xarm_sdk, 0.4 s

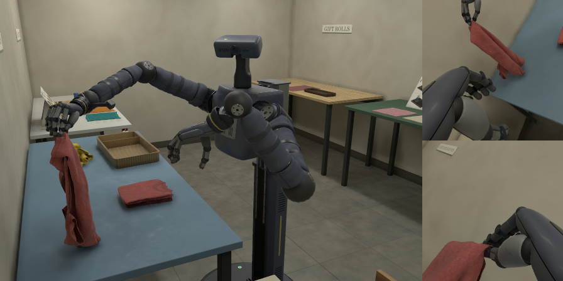R 761 37 412, 48 54 -70, 46 52 72, 0, tips 15 39 125, 22 52 126, 5 52 127, -12 47 122, -28 49 109. L 472 348 362, 14 -14 -98, -68 71 -20, 60, tips 15 -9 124, 21 -84 126, 4 -85 125, -12 -85 121, -26 -83 111. Base. Camera 905 1227 724, -48 -83 -30, -87 50 -1
right.set_servo_cartesian([760.5, 37.4, 411.8, 134.1, -0.1, 138.3])
right.set_gripper_position(0)
right.move_thumb(15.2, 38.9, 125.2)
right.move_index(21.6, 52.1, 126.2)
right.move_middle(4.7, 52.0, 127.1)
right.move_ring(-12.2, 47.2, 121.8)
right.move_little(-28.0, 48.9, 109.5)
left.set_servo_cartesian([471.7, 348.2, 362.0, -168.5, 0.0, -136.2])
left.set_gripper_position(532)
left.move_thumb(15.1, -9.3, 124.4)
left.move_index(21.0, -84.3, 125.6)
left.move_middle(4.2, -84.6, 125.3)
left.move_ring(-12.2, -84.7, 121.5)
left.move_little(-26.2, -83.0, 110.8)
base.move(0.0, 0.0, 0.0)

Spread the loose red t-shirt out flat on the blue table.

right.set_servo_cartesian([759.8, 38.5, 411.6, 134.0, -0.1, 138.2])
right.move_thumb(20.7, 80.9, 101.5)
right.move_index(18.4, 27.1, 114.2)
right.move_middle(5.3, 37.1, 118.8)
right.move_ring(-12.2, 47.8, 121.8)
right.move_little(-27.9, 48.8, 109.5)
left.set_servo_cartesian([470.8, 348.1, 362.1, -168.6, 0.0, -136.0])
left.move_thumb(15.2, -9.0, 124.4)
left.move_index(20.9, -85.0, 125.6)
left.move_middle(4.2, -84.2, 125.2)
left.move_ring(-12.2, -84.5, 121.4)
left.move_little(-27.1, -86.4, 108.7)
